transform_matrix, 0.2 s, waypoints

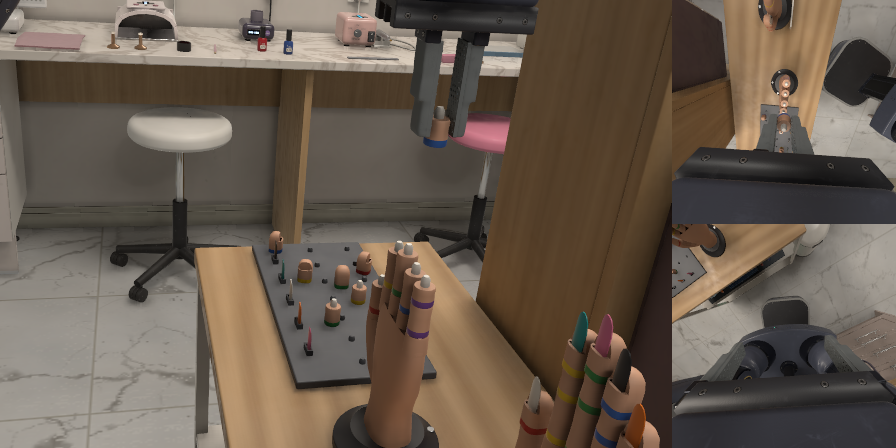R 287 -3 443, 0 0 -100, 0 -100 0, 110. L 545 253 331, 0 1 -100, -91 -42 0, 18. Camera 552 -333 493, -12 90 -41, 98 18 9
right matrix: 1.000 0.000 -0.002 0.287 0.000 -1.000 -0.001 -0.003 -0.002 0.001 -1.000 0.443; gripper: 0.110
left matrix: 0.416 -0.910 -0.002 0.545 -0.910 -0.416 0.006 0.253 -0.006 -0.001 -1.000 0.331; gripper: 0.018

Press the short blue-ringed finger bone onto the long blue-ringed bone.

right matrix: 1.000 0.000 -0.001 0.287 0.000 -1.000 -0.001 -0.002 -0.001 0.001 -1.000 0.443
left matrix: 0.415 -0.910 -0.004 0.545 -0.910 -0.415 -0.003 0.248 0.001 0.005 -1.000 0.283; gripper: 0.000
